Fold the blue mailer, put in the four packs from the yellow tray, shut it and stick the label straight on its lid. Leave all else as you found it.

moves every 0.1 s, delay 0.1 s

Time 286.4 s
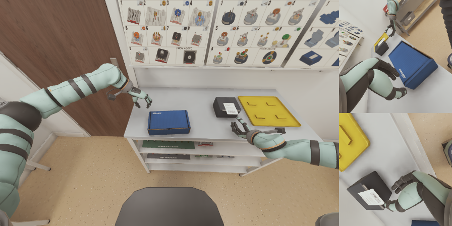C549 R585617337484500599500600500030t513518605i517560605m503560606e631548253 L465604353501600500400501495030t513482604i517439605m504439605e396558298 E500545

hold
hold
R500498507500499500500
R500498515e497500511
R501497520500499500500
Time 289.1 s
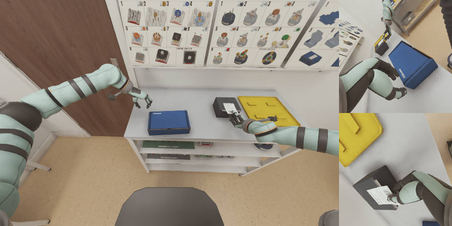C549 R586617351482500598500600500000t513533605i517544606m503543606e628550262 L465605353501600500400501495030t513482604i517439605m504439605e396558298 E500545

Rt502520491i499489495m501492496
R500497499
R499494498m501492496
R499490497
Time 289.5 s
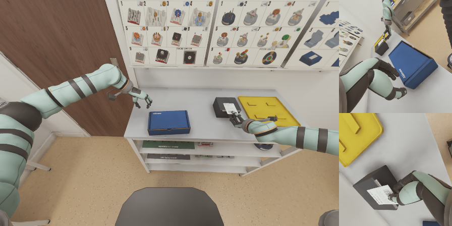C549 R586617351482500598500600500000t513535604i517543604m504543606e628550261 L465605353501600500400501495030t513482604i517439605m504439605e396558297 E500545

R499486495
R499480492
R500474486
R499474484
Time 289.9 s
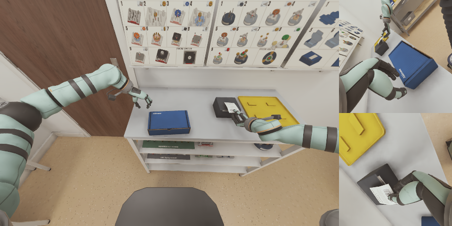C549 R585611349483500598500600500000t513535604i517543605m505543605e629546259 L465605353501600500400501495030t513482604i517439605m504439605e396558297 E500545

R499478486
R499485491
R499493496
hold
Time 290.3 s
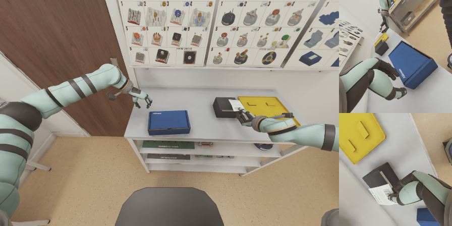C549 R585602343483500598500600500000t513535604i517543605m505543605e630539254 L465605353501600500400501495030t513482604i517439605m504439605e396558298 E500545

Rt503519491m499492495
hold
R493498498500499500500 L501499499
R480498497499499500500 L504499499
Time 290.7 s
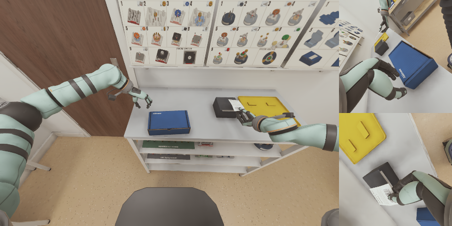C549 R585602343483500598500600500000t513535604i517544605m505542605e630539253 L465605353501600500400501495030t513482604i517439605m504439605e396558298 E500545

R467498497497499500500 L506500499
R456498497496499500500 L506500499
R450498496496499500500 L506500499
R448497495496499500500 L506500499
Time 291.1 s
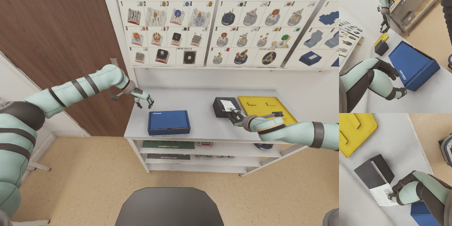C549 R572602343481504598500600496000t514536604i517544605m504542605e628542261 L467605353501600500400501495030t513482604i517439605m504439605e397559299 E500545

R448497495496498500500 L506499499
R449497495496498500500e475513541 L506499499
R449497495496499500500e470510543 L506499499
R449498496495499500500 L506499499500500500500e506497505
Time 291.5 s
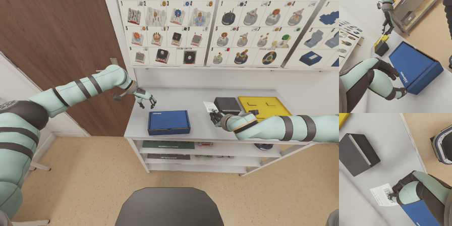C549 R549601341479510597500599489000t514536604i517544605m504542605e620549278 L470606353501600500400501495030t513482604i517439605m504439605e399559300 E500545

R449498496495498500500 L507499499
R450497495496498500500 L507500498
R450497495496499500500 L507500498
R449498495496499500500 L506499499
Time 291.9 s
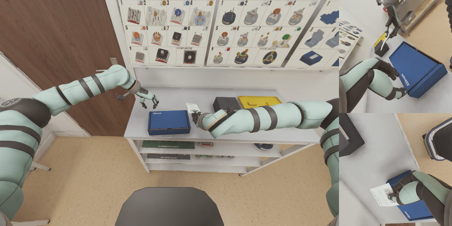C549 R526601339477517596501598482000t514536604i517544605m504542605e603552295 L474606353501600500400501495030t513482604i517439605m504439605e401558301 E500545

R451499495494498500500 L506499499
R454500496492498500500 L507500499
R464503498489499500500 L507500499
R479507501485499499500 L507499499
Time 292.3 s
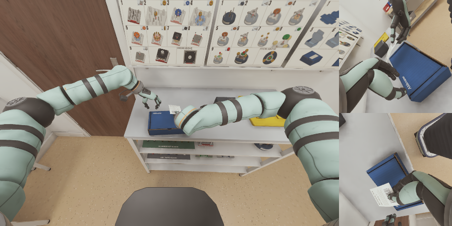C549 R504602338475526593502596473000t514536604i517544605m504542605e583553306 L477606353501600500400501495030t513482604i517439605m504439605e403558302 E500545

R491508503484499499500 L508499499
R498506503487500500500 L508500499
R501504501491500501500t501517492 L506500499
L503499498
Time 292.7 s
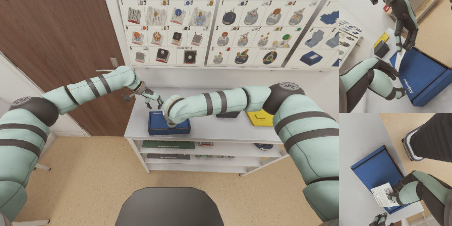C549 R498606339475546585503588453000t514536604i517544605m504542604e576552308 L480607353501600500400501495030t513482604i517439605m504439605e405559303 E500545

L501498498
hold
hold
hold
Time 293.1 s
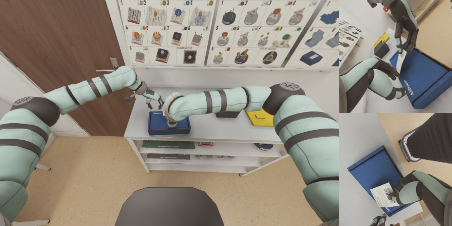C549 R498607339475549584502587450000t514536604i517544605m504542604e577552308 L480607353501600500400501495030t513482604i517439605m504439605e406559303 E500545

hold
R501499499
R501499499
R501499499
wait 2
R500500499501498492500 L517500499
R500502499502497485500t500517492i500488494m500494497 L534502499
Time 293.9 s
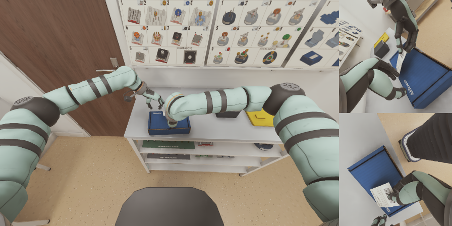C549 R499607339475549584504587450000t514536604i517544605m504542604e577553308 L481607353501600500400501495030t513482604i517439605m504439605e406559303 E500545

R500503499502497484500 L540503498
R499503499501497485500 L538503498
R499501499501498491500i499490495m499493496 L523501498
L508498498
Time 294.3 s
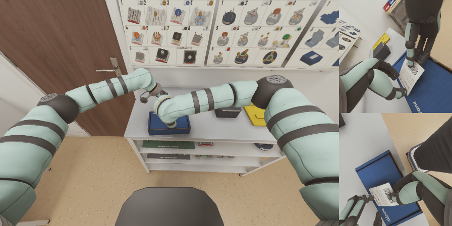C549 R498609339483552584526584453000t515536604i518544605m505542605e567548310 L497609353501600500400501495030t513482604i517439605m504439605e417560307 E500545

R500498498
Rt499517492i499489495m501495498
hold
hold
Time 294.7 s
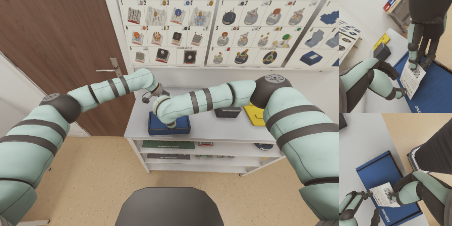C549 R498609339483552584527584453000t515536604i518544605m503542605e566548310 L498609353501600500400501495030t513482604i517439605m504439605e419560308 E500545

R501501499 L500501498
R501503499499499501500m501493496 L500503498
R500503498499499502500 L500504497
R500503498 L501504497
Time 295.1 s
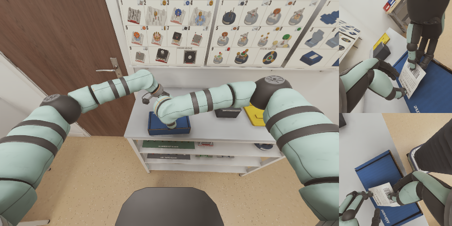C549 R498610339482553583526584453000t515536604i518544605m504542605e567549310 L498610352501600500400501495030t513482604i517439605m504439605e419561307 E500545

R500502499500500501500 L501505497
L500506497
L500507497
L500508497
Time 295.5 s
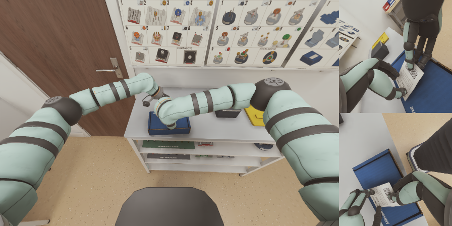C549 R498611339481553583525584452000t515536604i518544605m504542605e567550310 L498613352501600500400501495030t513482604i517439605m504439605e418563307 E500545

L500508498
L500506498
L500505498
L500505498
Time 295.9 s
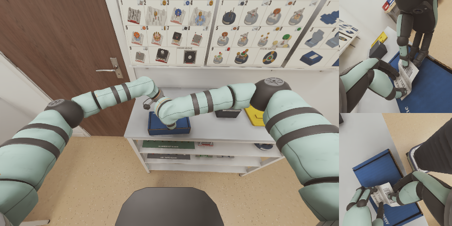C549 R498611339481553583525584452000t515536604i518544605m504542605e567550310 L498617351501600500400501495030t513482604i517439605m504439605e419565306 E500545

Rt498516493m500493496 L500505499
L500505499
Lm499500501
Lt500497500i500501500m500500501
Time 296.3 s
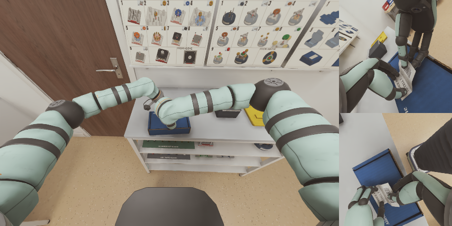C549 R498612339481553583525584452000t514536604i518545605m503542605e567550310 L498618351501600500400501495030t513483604i517439605m504440604e419566307 E500545

Lt500493499i500504499m500501500
Lt501490499i500506499m500502500
Rt498513495i499492497m501495498
Rt499504498i500497499m500498499
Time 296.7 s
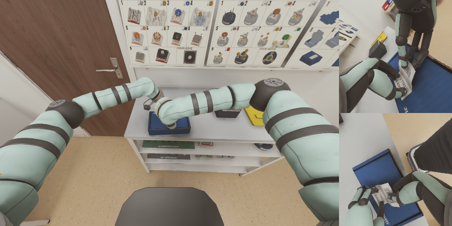C549 R498612339481553583525584452000t514536604i518545605m503542605e567550310 L498618351501600500400501495026t513480604i517444604m504440604e419566307 E500545

Rt500499500i500501500m500501500 Lt500496499i500499500
Rt500499500i500501500 Lt500499500i500498501
Rt500498500i500502500m500502500 Lt500501501i500497501m500500501
Rt500498500i500502500m500502500 Lt500502501i500497501
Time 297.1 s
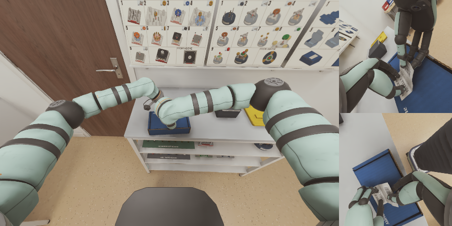C549 R498611339481552583525584452000t515534604i519547605m503544605e567550311 L498618352501600500400501495021t513476603i517444605m504441604e419566307 E500545

Rt499494500i500505499m500508500 Lt499503501
Rt499493500i500508499m500509499
Rt499493500i499508499m500507500 Lt499504500i500497500
Rt499496500i499507500
